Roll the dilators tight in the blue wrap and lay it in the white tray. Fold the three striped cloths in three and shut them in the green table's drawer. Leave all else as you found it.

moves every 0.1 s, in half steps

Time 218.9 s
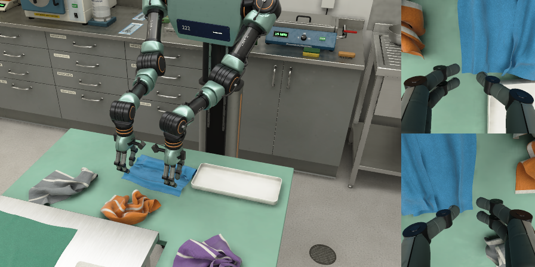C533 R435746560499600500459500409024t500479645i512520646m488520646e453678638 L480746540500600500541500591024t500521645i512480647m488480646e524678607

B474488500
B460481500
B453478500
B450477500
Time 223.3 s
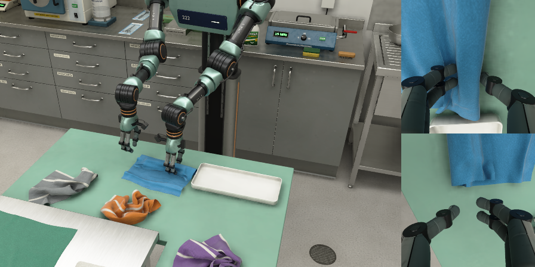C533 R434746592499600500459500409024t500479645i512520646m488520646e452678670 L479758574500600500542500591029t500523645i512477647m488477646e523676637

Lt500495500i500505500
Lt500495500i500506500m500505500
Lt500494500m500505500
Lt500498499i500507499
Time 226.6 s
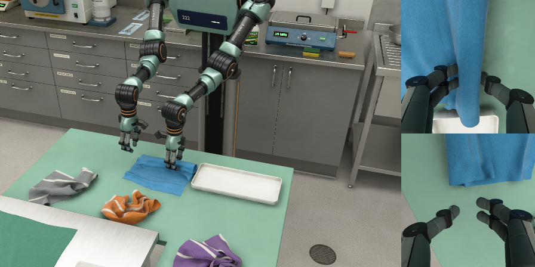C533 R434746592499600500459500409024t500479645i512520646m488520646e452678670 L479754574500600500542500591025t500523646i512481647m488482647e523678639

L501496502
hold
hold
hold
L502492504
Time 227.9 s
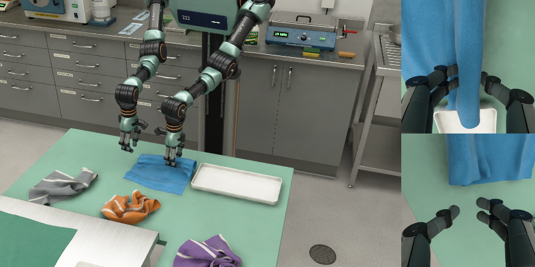C533 R434746592499600500459500409024t500479645i512520646m488520646e452678670 L479750574500600500542500591025t500523646i512481647m488482647e523679640

L502484504
L502486504
L501490502
L501492502
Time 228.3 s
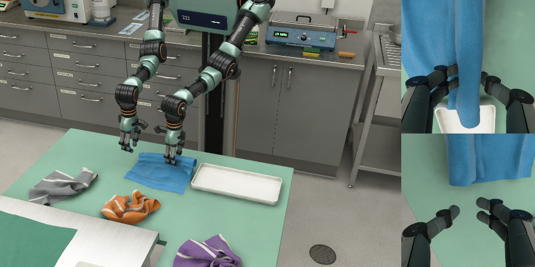C533 R434746592499600500459500409024t500479645i512520646m488520646e452678670 L479748574500600500542500591025t500523646i512481647m488482647e523679640

hold
hold
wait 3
L502498504
L502500504
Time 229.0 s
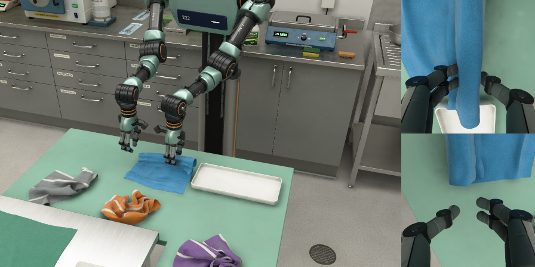C533 R434746592499600500459500409024t500479645i512520646m488520646e452678670 L479748574500600500542500591025t500523646i512481647m488482647e523679640

L503504505
L504506505
L505510506
L505510506
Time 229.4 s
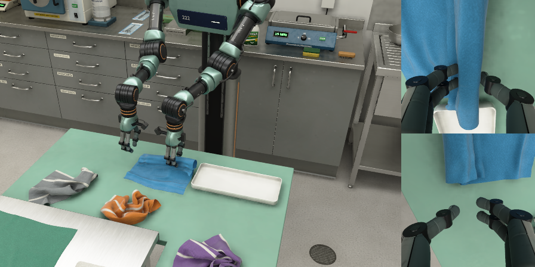C533 R434746592499600500459500409024t500479645i512520646m488520646e452678670 L479750575500600500542500591024t500523646i512481647m488482647e523679640

L504512509
L504512509
L505512511
L507512510
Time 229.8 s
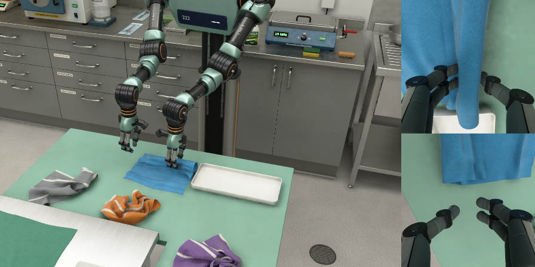C533 R434746592499600500459500409024t500479645i512520646m488520646e452678670 L480754576500600500542500591024t500523646i512481647m488482647e524680641

L507510510
L504506509
L503502507
L503500505
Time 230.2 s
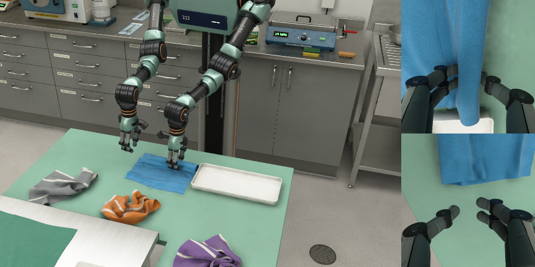C533 R434746592499600500459500409024t500479645i512520646m488520646e452678670 L481756577500600500542500591024t500523646i512481647m488482647e524682642

hold
hold
L502496504
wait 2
L501496502
L502498504
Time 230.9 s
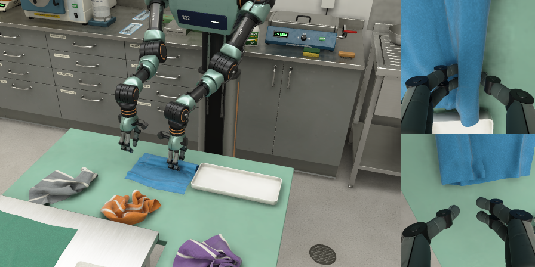C533 R434746592499600500459500409024t500479645i512520646m488520646e452678670 L481757577500600500542500591024t500523646i512481647m488482647e525682643

L502500504
hold
L502498504
L502500504
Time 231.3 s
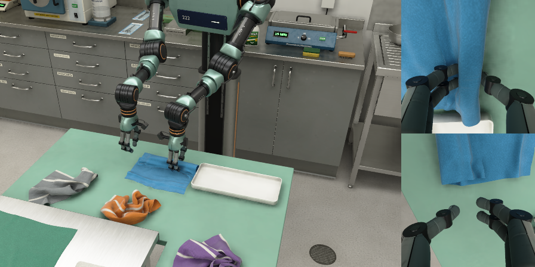C533 R434746592499600500459500409024t500479645i512520646m488520646e452678670 L481757578500600500542500591024t500523646i512481647m488482647e525682643

hold
hold
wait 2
L502496504
L502492504
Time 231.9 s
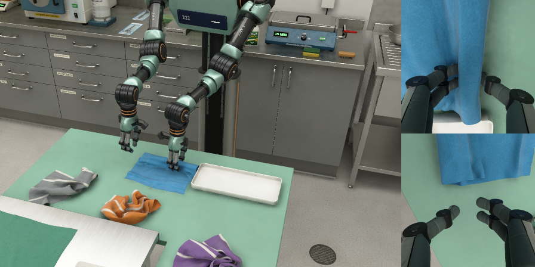C533 R434746592499600500459500409024t500479645i512520646m488520646e452678670 L481758578500600500542500591024t500523646i512481647m488482647e525682643

L499488503
L498486501
L499484498
L500488496
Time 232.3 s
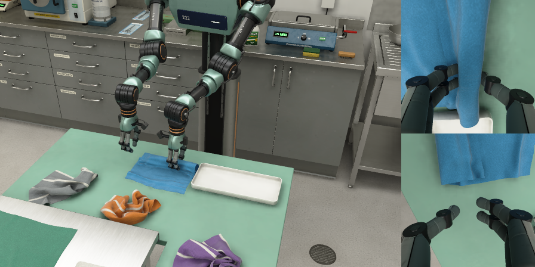C533 R434746592499600500459500409024t500479645i512520646m488520646e452678670 L481756577500600500542500591024t500523646i512481647m488482647e524682643

L497492493
L496494491
L495494489
L495494489
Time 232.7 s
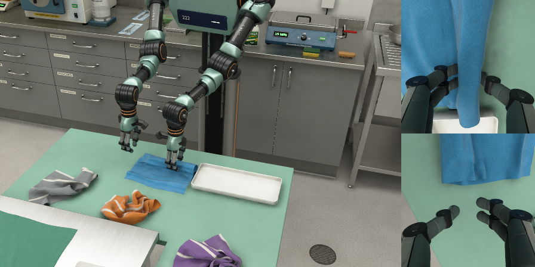C533 R434746592499600500459500409024t500479645i512520646m488520646e452678670 L480756575500600500542500591024t500523646i512481647m488482647e524679640

L496496491
L497498493
L497500495
L497500495
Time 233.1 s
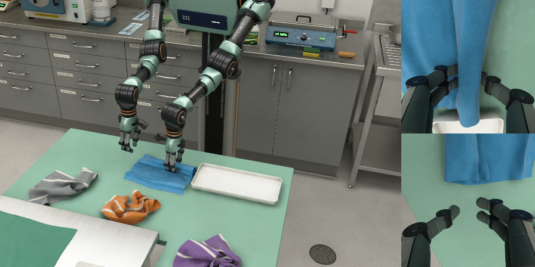C533 R434746592499600500459500409024t500479645i512520646m488520646e452678670 L479756573500600500542500591024t500523646i512481647m488482647e523676636

L498500496
L500500500
L501498502
hold
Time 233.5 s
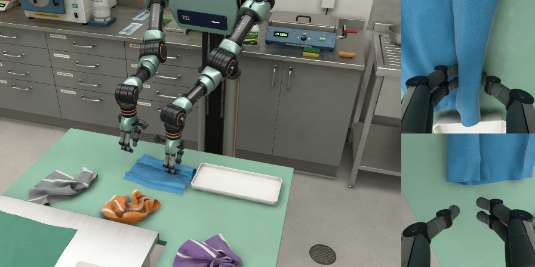C533 R434746592499600500459500409024t500479645i512520646m488520646e452678670 L478757572500600500542500591024t500523646i512481647m488482647e522674634

hold
hold
L504498503
hold
L504498503
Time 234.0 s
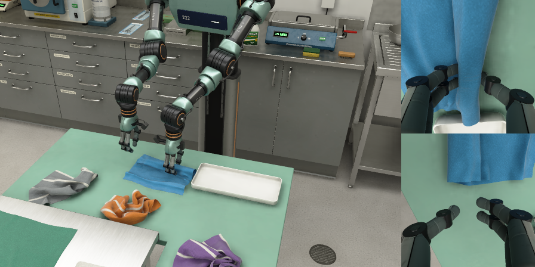C533 R434746592499600500459500409024t500479645i512520646m488520646e452678670 L478757572500600500542500591024t500523646i512481647m488482647e522673634

hold
L504498503
hold
L504498503
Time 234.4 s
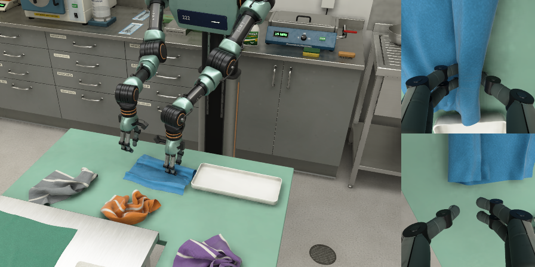C533 R434746592499600500459500409024t500479645i512520646m488520646e452678670 L478758571500600500542500591024t500523646i512481647m488482647e522673633

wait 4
Lt500477490i500517493m500517493
L502496504t500488495i500507496m500507496
Lt500501499i500495499m500495499
Lt500506500i500491500m500490500
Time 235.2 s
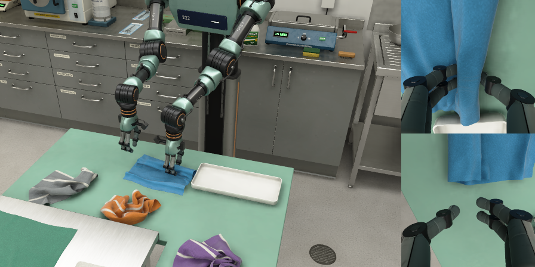C533 R434746592499600500459500409024t500479645i512520646m488520646e452678670 L478758571500600500542500591027t500523645i512479646m488480646e522673633

Lt500507500i500490500m500490500
Li500493500
Li500497500m500497500
hold
Li500501500
hold
Lt500499500
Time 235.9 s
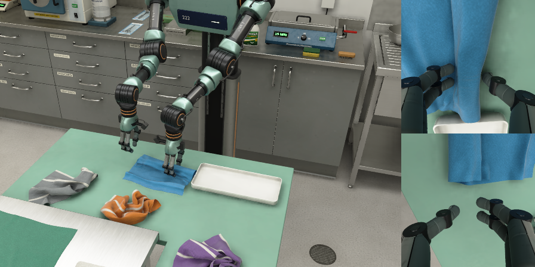C533 R434746592499600500459500409024t500479645i512520646m488520646e452678670 L478758571500600500542500591041t500530645i512472646m488472646e522673633

L502492504
L502488504
L502484504
L502480504
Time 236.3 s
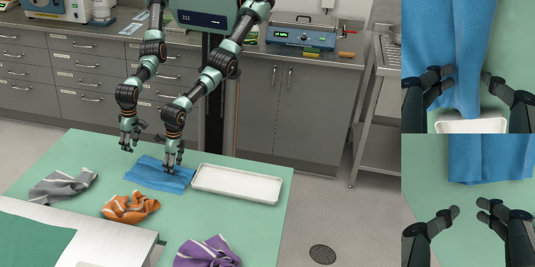C533 R434746592499600500459500409024t500479645i512520646m488520646e452678670 L478755571500600500542500591040t500529645i512472646m488472646e522674634

L503474505
L503470505
L503470505
L503472505
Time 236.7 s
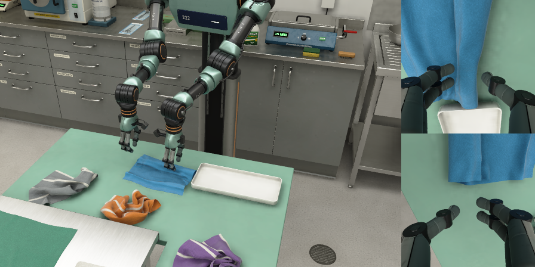C533 R434746592499600500459500409024t500479645i512520646m488520646e452678670 L478750572500600500542500591040t500529645i512472646m488472646e523676637

L503474507500498500500
L504476509
L504482509
L503488507
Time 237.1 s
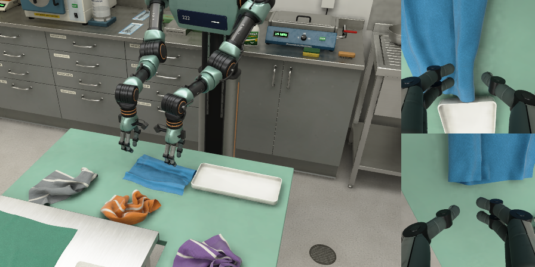C533 R434746592499600500459500409024t500479645i512520646m488520646e452678670 L479746573500600500541500591040t500529645i512472646m488472646e523678639

hold
hold
hold
B503501500
B513506500
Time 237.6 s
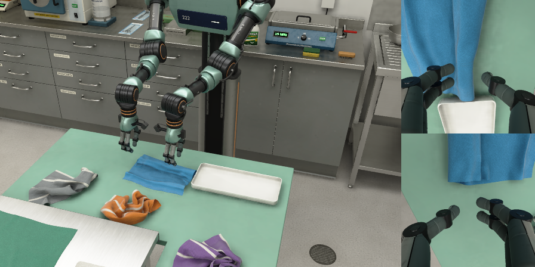C533 R434746592499600500459499409024t500479645i512520646m488520646e452678670 L479745573500600500541500591040t500529645i512472646m488472646e523679639

B527512500
B539517500
B546520500
B547521500
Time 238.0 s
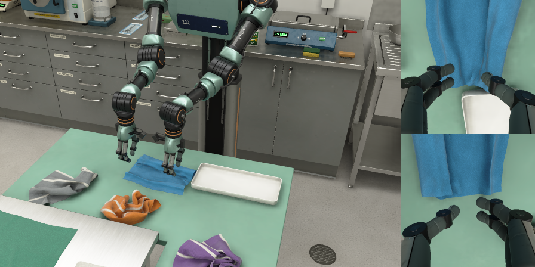C533 R434746573499600500459500409024t500479645i512520646m488520646e451678654 L479746554500600500541500591040t500529645i512472646m488472646e523678623

B542519500
B530513500
B516507500
hold
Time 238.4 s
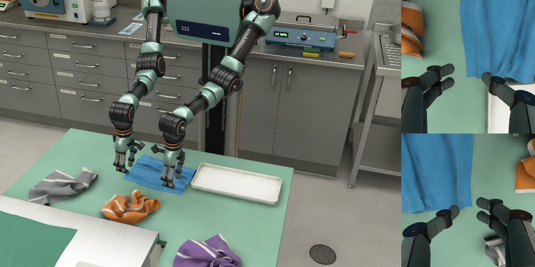C533 R435746559499600500459500409024t500479645i512520646m488520646e453679639 L480746540500600501541499591040t500529645i512472646m488472646e523679609

hold
hold
hold
hold
